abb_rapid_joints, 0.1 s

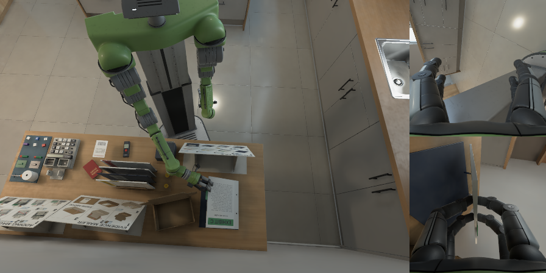R joints -10 -9 26 62 78 -41 -78, 596 25 912, 66 65 -37, 12 39 91, 0, tips 19 -13 144, 18 3 141, -18 3 141, -18 -13 143. L joints -13 -32 2 68 41 -114 -136, -103 225 698, -81 13 -57, 57 -2 -82, 126, tips 19 74 147, 18 -74 146, -18 -74 147, -18 74 147. Torso joints 825. Base. Camera 758 -71 2199, -34 12 -93, 34 94 0
T_ROB_R: MoveAbsJ [-9.5,-8.8,26.3,62.2,77.7,-40.9,-77.7], vmax, fine, tool0;
T_ROB_R: g_MoveTo 0.0;
T_ROB_R: Set_thumb [18.7,-13.0,143.8];
T_ROB_R: Set_index [18.4,2.7,140.8];
T_ROB_R: Set_middle [-18.4,2.6,140.7];
T_ROB_R: Set_ring [-18.4,-12.8,142.7];
T_ROB_L: MoveAbsJ [-12.6,-31.7,2.0,68.0,40.7,-114.2,-136.2], vmax, fine, tool0;
T_ROB_L: g_MoveTo 126.1;
T_ROB_L: Set_thumb [18.5,74.4,146.9];
T_ROB_L: Set_index [18.4,-74.3,146.2];
T_ROB_L: Set_middle [-18.4,-74.0,147.0];
T_ROB_L: Set_ring [-18.4,73.9,146.8];
Set_torso [825.2];
Set_base [0.0,0.0,0.0];

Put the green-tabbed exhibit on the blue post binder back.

T_ROB_R: MoveAbsJ [-8.5,-7.7,24.0,60.4,79.7,-40.4,-79.2], vmax, fine, tool0;
T_ROB_R: Set_thumb [18.6,6.5,134.4];
T_ROB_R: Set_index [17.4,-28.4,116.0];
T_ROB_R: Set_middle [-19.4,-29.7,113.0];
T_ROB_R: Set_ring [-19.4,21.6,121.4];
T_ROB_L: Set_thumb [18.5,74.2,146.9];
T_ROB_L: Set_middle [-18.4,-73.9,147.0];
T_ROB_L: Set_ring [-18.4,73.8,146.9];
